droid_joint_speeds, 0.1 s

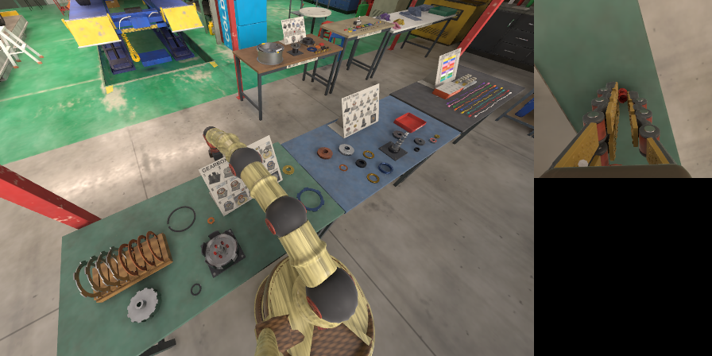R joints -18 68 10 39 -1 63 -72, 823 251 37, 0 -1 -100, 100 1 0, 11. Torso joints 306. Base. Camera 54 176 927, 56 -16 -81, -27 -96 0

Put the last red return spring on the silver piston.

[0.00, -0.22, -0.01, 0.11, 0.00, 0.12, 0.00, 1.00, 0.000, 0.000, 0.000, 0.00]
